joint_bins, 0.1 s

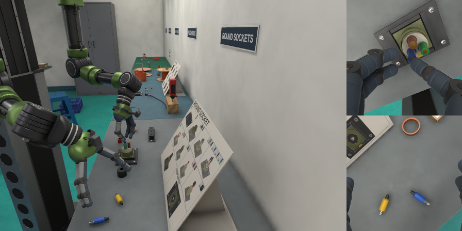R joints 26 -13 105 51 -72 62, 490 -308 147, 55 -12 -83, -30 -95 -6, 126, tips 0 -75 146, 12 74 147, -12 74 147. L joints -19 -10 100 39 -85 94, 369 46 94, 3 0 -100, -23 -97 -1, 15, tips 0 17 145, 12 -16 147, -12 -15 146. Torso joints 788. Base. Camera 777 -728 531, -23 90 -37, 97 24 0

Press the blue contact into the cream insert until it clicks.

128 128 128 128 128 128 255 128 128 128 128 128 128 128 128 128 128 128 125 128 130 127 30 128 128 128 128 128 128 128 128 128 128 128 128 128
